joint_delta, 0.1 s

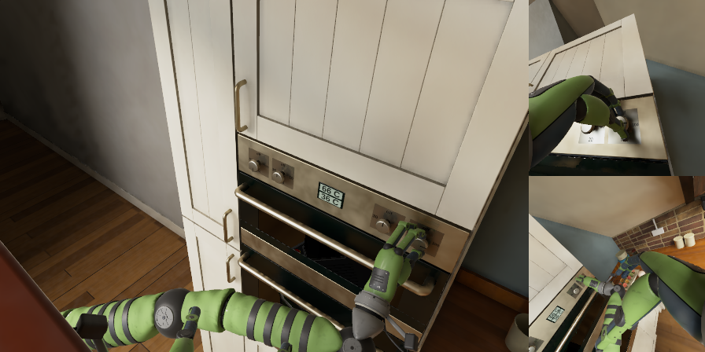R joints 66 -42 58 95 54 43 34, 541 -45 1633, 49 76 -43, 84 -54 0, 118, tips 15 -28 141, 23 110 144, 6 110 144. L joints -16 65 27 32 20 -79 -67, 922 172 1536, 79 60 -10, 14 -33 -93, 28, tips 15 -18 147, 23 -61 144, 6 -62 143. Torso joints 582. Camera 542 -334 2107, 10 80 -59, 99 -11 1

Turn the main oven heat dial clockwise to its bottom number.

R500500500500500500500500 L500502499494499503499482t503457495i497523490m499512495
